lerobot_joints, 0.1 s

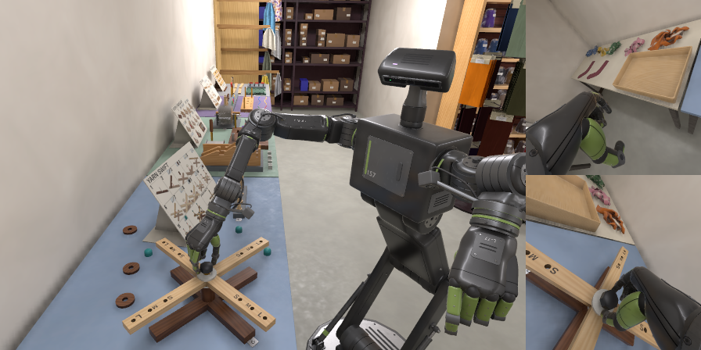R joints 98 26 -122 76 -103 34 -135, 633 -121 140, 0 1 -100, 95 31 0, 22, tips 18 22 124, 15 75 126, 6 43 74, -10 40 66, -21 39 59. L joints 75 78 -43 111 68 -99 48, 441 437 374, 0 0 -100, -90 -43 0, 38, tips 15 -11 114, 15 -83 115, 6 -43 74, -10 -40 66, -21 -39 59. Torso joints 462. Base. Camera 880 615 772, -46 -79 -42, -87 50 1
{"right_j1.pos": 98.4, "right_j2.pos": 26.2, "right_j3.pos": -121.5, "right_j4.pos": 76.1, "right_j5.pos": -103.0, "right_j6.pos": 34.1, "right_j7.pos": -134.7, "right_grip.pos": 23, "right_thumb_x.pos": 17.8, "right_thumb_y.pos": 21.7, "right_thumb_z.pos": 124.3, "right_index_x.pos": 14.9, "right_index_y.pos": 74.5, "right_index_z.pos": 125.6, "right_middle_x.pos": 6.4, "right_middle_y.pos": 43.2, "right_middle_z.pos": 74.3, "right_ring_x.pos": -10.1, "right_ring_y.pos": 40.3, "right_ring_z.pos": 65.6, "right_little_x.pos": -21.3, "right_little_y.pos": 39.0, "right_little_z.pos": 59.2, "left_j1.pos": 75.3, "left_j2.pos": 78.1, "left_j3.pos": -43.0, "left_j4.pos": 110.5, "left_j5.pos": 67.8, "left_j6.pos": -98.8, "left_j7.pos": 48.2, "left_grip.pos": 39, "left_thumb_x.pos": 15.0, "left_thumb_y.pos": -10.7, "left_thumb_z.pos": 113.9, "left_index_x.pos": 14.9, "left_index_y.pos": -83.1, "left_index_z.pos": 115.0, "left_middle_x.pos": 6.1, "left_middle_y.pos": -43.4, "left_middle_z.pos": 73.9, "left_ring_x.pos": -9.9, "left_ring_y.pos": -40.4, "left_ring_z.pos": 66.0, "left_little_x.pos": -21.2, "left_little_y.pos": -39.3, "left_little_z.pos": 59.5, "t1.pos": 462.2, "forward.pos": 0.0, "left.pos": 0.0, "turn_left.pos": 0.0}

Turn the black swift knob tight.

{"right_j1.pos": 98.5, "right_j2.pos": 26.1, "right_j3.pos": -121.5, "right_j4.pos": 76.1, "right_j5.pos": -103.0, "right_j6.pos": 34.2, "right_j7.pos": -134.6, "right_grip.pos": 26, "right_thumb_x.pos": 14.8, "right_thumb_y.pos": 19.2, "right_thumb_z.pos": 124.3, "right_index_x.pos": 14.8, "right_index_y.pos": 74.6, "right_index_z.pos": 125.5, "right_middle_x.pos": 6.3, "right_middle_y.pos": 43.2, "right_middle_z.pos": 73.9, "right_ring_x.pos": -10.1, "right_ring_y.pos": 40.4, "right_ring_z.pos": 65.2, "right_little_x.pos": -21.4, "right_little_y.pos": 39.2, "right_little_z.pos": 59.0, "left_j1.pos": 75.3, "left_j2.pos": 78.2, "left_j3.pos": -43.0, "left_j4.pos": 110.4, "left_j5.pos": 67.8, "left_j6.pos": -98.6, "left_j7.pos": 48.1, "left_grip.pos": 40, "left_thumb_x.pos": 14.7, "left_thumb_y.pos": -10.9, "left_thumb_z.pos": 113.9, "left_index_x.pos": 14.9, "left_index_y.pos": -83.0, "left_index_z.pos": 115.5, "left_middle_x.pos": 6.1, "left_middle_y.pos": -43.3, "left_middle_z.pos": 73.3, "left_ring_x.pos": -9.9, "left_ring_y.pos": -39.6, "left_ring_z.pos": 66.2, "left_little_x.pos": -21.0, "left_little_y.pos": -39.4, "left_little_z.pos": 59.5, "t1.pos": 462.2, "forward.pos": 0.0, "left.pos": -0.1, "turn_left.pos": 0.0}
